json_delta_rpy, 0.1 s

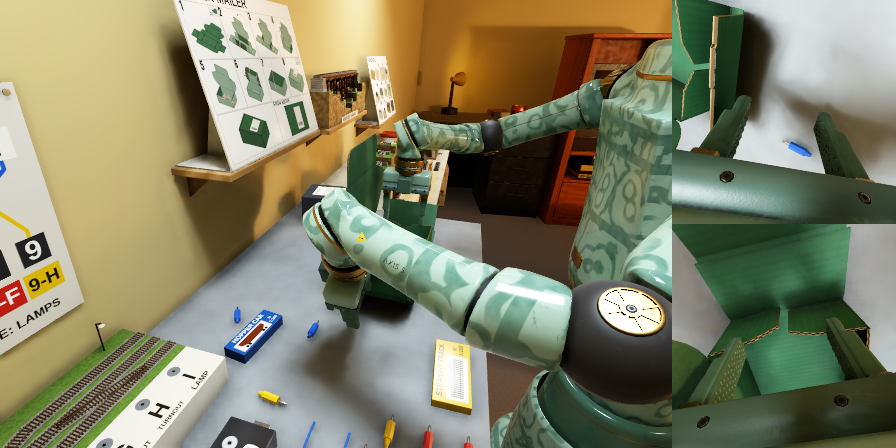R 507 -125 87, 1 2 -100, -100 1 -1, 76. L 517 249 84, -2 -47 -88, 2 88 -47, 61. Base. Camera 388 749 465, 29 -86 -42, -95 -33 1

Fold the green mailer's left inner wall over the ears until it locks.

{"left": {"position": {"x": 0.2, "y": -1.0, "z": -1.5}}}
